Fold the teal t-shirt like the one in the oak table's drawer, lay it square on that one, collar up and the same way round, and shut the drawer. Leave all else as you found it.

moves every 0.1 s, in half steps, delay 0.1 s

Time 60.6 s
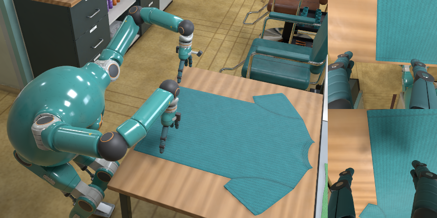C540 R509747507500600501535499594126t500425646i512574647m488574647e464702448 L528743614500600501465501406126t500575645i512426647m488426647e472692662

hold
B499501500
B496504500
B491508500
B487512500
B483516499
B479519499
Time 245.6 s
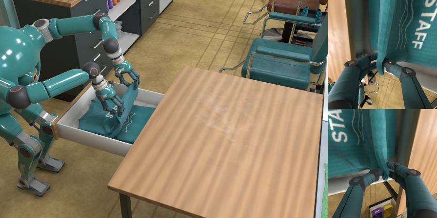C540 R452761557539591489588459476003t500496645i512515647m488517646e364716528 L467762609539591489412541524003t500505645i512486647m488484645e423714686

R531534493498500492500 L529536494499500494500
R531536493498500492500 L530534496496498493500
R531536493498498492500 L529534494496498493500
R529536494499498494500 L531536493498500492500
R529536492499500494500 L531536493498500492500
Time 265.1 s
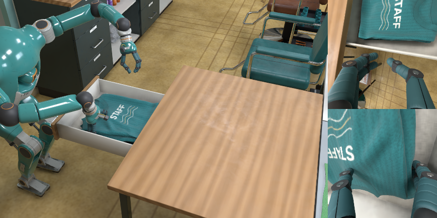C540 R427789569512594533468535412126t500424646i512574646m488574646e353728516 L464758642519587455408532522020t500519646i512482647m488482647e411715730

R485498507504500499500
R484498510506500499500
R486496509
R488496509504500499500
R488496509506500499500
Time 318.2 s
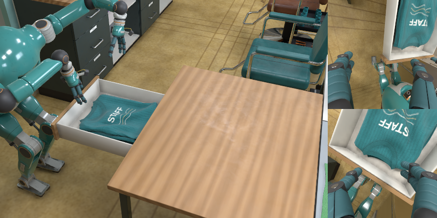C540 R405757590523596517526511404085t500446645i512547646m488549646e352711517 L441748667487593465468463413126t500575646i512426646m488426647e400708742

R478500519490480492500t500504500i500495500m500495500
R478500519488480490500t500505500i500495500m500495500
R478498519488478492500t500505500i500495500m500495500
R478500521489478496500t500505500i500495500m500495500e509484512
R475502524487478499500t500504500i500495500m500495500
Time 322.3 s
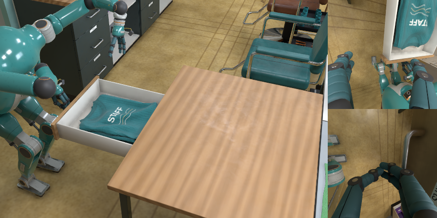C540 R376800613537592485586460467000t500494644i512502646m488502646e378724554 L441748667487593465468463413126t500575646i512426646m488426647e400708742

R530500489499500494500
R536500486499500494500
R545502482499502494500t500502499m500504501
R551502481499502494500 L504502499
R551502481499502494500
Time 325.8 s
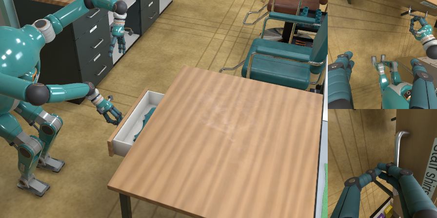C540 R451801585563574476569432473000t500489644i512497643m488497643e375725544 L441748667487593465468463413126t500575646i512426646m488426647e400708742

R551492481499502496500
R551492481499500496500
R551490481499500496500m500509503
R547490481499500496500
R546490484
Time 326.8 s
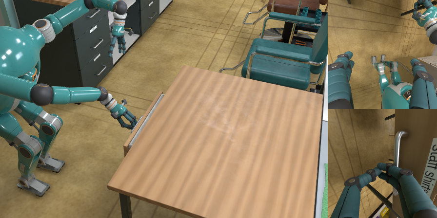C540 R469801578567570474565428475000t500489644i512497643m488497643e377730550 L441748667487593465468463413126t500575646i512426646m488426647e400708742

Rt500500499
Rt500500499
Rt500501500i500509503
R515490495t500500501
R519488494
R523488493m500510503
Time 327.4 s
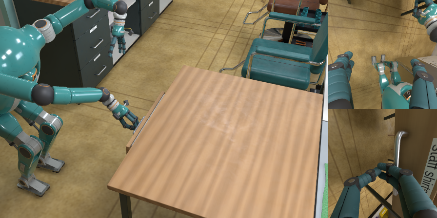C540 R470801577567569475565428475000t500489644i512497643m488497643e377730550 L441748667487593465468463413126t500575646i512426646m488426647e400708742

R525488492
R525488492
R523488493
R523488493
R525488492
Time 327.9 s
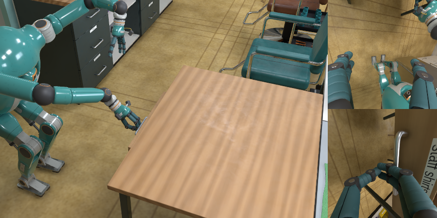C540 R473801576567570474565428475000t500489644i512497643m488497642e378731552 L441748667487593465468463413126t500575646i512426646m488426647e400708742

R525488492
R525486492
R523486493
R525486492
R525486492
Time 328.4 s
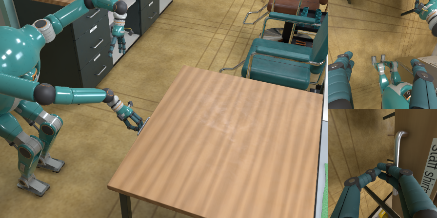C540 R476801575567570474565428475000t500489644i512497643m488497642e378732553 L441748667487593465468463413126t500575646i512426646m488426647e400708742

R523486493
R521486493
R521486493
R523486493
R523486493
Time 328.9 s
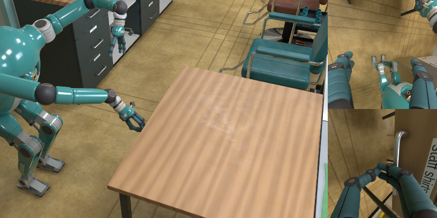C540 R478801574567570474565428475000t500489644i512497643m488497642e379733555 L441748667487593465468463413126t500575646i512426646m488426647e400708742

R521486493
R521486493
R521486493
R521486493
R523486493m500511504
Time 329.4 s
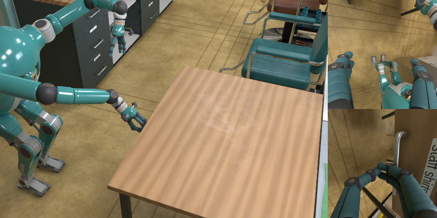C540 R481801573567570474565428475000t500489644i512496642m488496642e379734557 L441748667487593465468463413126t500575646i512426646m488426647e400708742

R502502500i500511504
Rt500501499
hold
hold
Ri500507503m500508503
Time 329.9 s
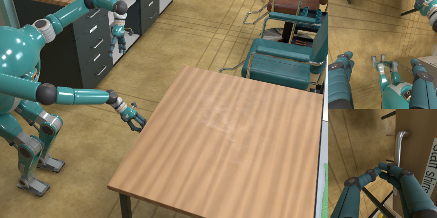C540 R480802573568569474564428475000t500489644i512499643m488499643e379734556 L441748667487593465468463413126t500575646i512426646m488426647e400708742

R506496499500500502500t500501500
Ri500507503
R500496500t500487505i500521507m500520507
R493494504500500502500t500457508i500541510m500542510
R489490505t500437501i500562506m500563506
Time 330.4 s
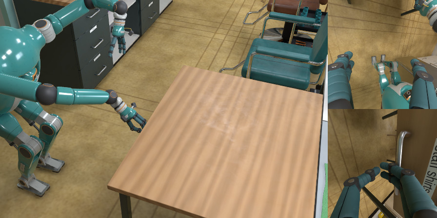C540 R479803574567570475565428475007t500482647i512506647m488506646e379734556 L441748667487593465468463413126t500575646i512426646m488426647e400708742

R489484505i500567497m500569497
R492476502500500500500t500472493i500562489m500561490
R495470497t500489496i500555483m500556482
R496460499499502496500t500496498i500550479m500551478
R494452499i500547477m500549476
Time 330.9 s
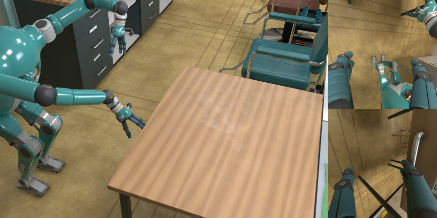C540 R472806577563574476569433474118t500422645i512557654m488557654e378732552 L441748667487593465468463413126t500575646i512426646m488426647e400708742

R496448499t500502500i500546475m500544476
R496446499498502490500i500543474m500542475
R494446501i500540476m500539476
R496458499498502490500t500501500i500529482m500531480
R477500509500500500500i500488507m500494502
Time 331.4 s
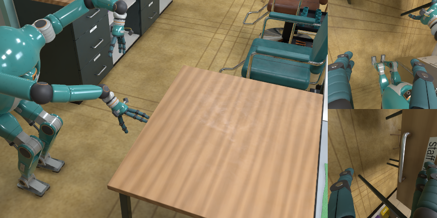C540 R468798578564573475568431473126t500424645i512599631m488595635e377727549 L441748667487593465468463413126t500575646i512426646m488426647e400708742

R479494507500500502500i500478514m500484509
R477490507i500478513m500482510
R477488505501500504500i500487507
R479488505501500504500
R479488505501500504500
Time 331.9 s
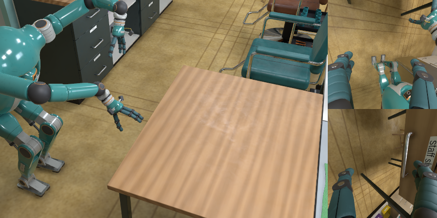C540 R462796579562574476569433473126t500425645i512575646m488576646e375724545 L441748667487593465468463413126t500575646i512426646m488426647e400708742

R476488503503500505500
R476488503503500505500
R478486503501500504500
R478486501501500504500
R476484501501500506500
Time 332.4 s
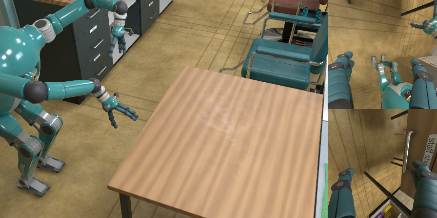C540 R456793580560577477572436472126t500425645i512574646m488575646e374720543 L441748667487593465468463413126t500575646i512426646m488426647e400708742

R477484499501500506500
R477484499503500503500
R477484499503500503500
R477482499501502506500
R477482497501502506500
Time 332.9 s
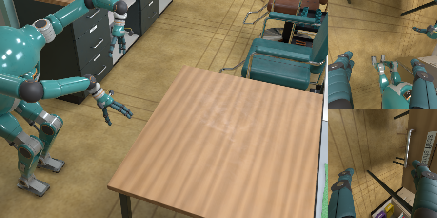C540 R448788580556580478575440471126t500425645i512574646m488575646e371715538 L441748667487593465468463413126t500575646i512426646m488426647e400708742

R479482496501500504500
R479482496501500504500
R478480495503500503500
R478480495503500503500
R480480494501500504500
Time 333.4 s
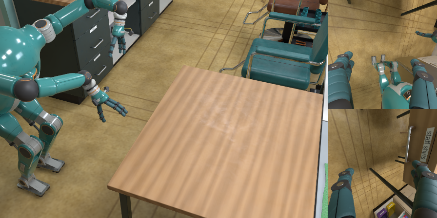C540 R442783578553582480577443470126t500425645i512574646m488575646e367711534 L441748667487593465468463413126t500575646i512426646m488426647e400708742

R482480494501500506500
R482480494
R482480494501500504500
R482482494501500504500
R482482494503500503500
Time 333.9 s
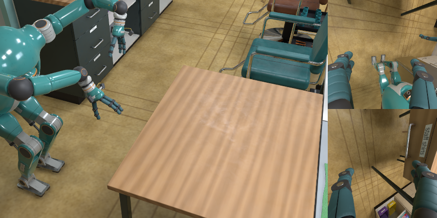C540 R437778577550585480579447469126t500425645i512574646m488575646e364707531 L441748667487593465468463413126t500575646i512426646m488426647e400708742

R484480493503500503500e486478491
R486480491501500504500e489480494
R486482493501500504500
R486484493
R488484492500500502500
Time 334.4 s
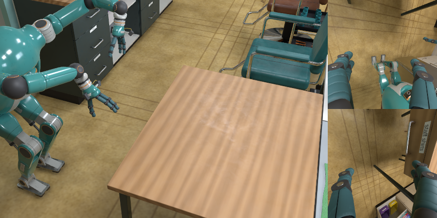C540 R433772575547586482580449469126t500425645i512574646m488575646e360703528 L441748667487593465468463413126t500575646i512426646m488426647e400708742

R489486494501500504500
R493490495
hold
hold
hold
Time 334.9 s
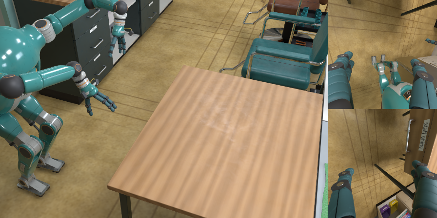C540 R431770574546587482581451468126t500425645i512574646m488575646e359702527 L441748667487593465468463413126t500575646i512426646m488426647e400708742

hold
hold
hold
hold
hold
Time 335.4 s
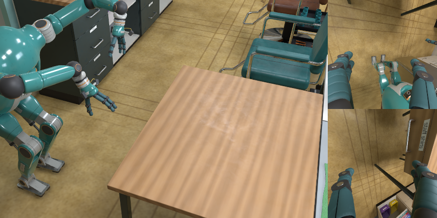C540 R431770574546587482581451468126t500425645i512574646m488575646e359702527 L441748667487593465468463413126t500575646i512426646m488426647e400708742

hold
hold
hold
hold
hold
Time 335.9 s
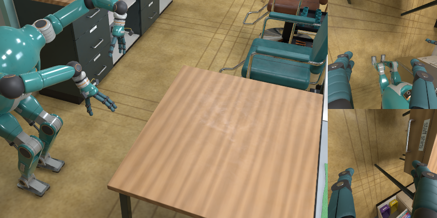C540 R431770574546587482581451468126t500425645i512574646m488575646e359702527 L441748667487593465468463413126t500575646i512426646m488426647e400708742

done
